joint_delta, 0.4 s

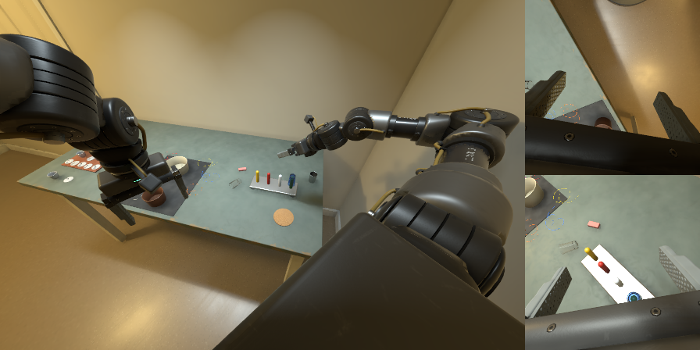R joints -6 91 -4 118 -34 -18 105, 521 -512 241, 74 9 -67, 7 -100 -5, 110. L joints 141 -8 -131 103 -31 40 -157, 457 -6 344, 0 0 -100, 0 100 0, 110. Torso joints 785. Camera 115 -50 684, 57 -44 -70, -61 -79 0

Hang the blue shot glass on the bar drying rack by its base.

R567296375524715208352500 L500500500501500499500500
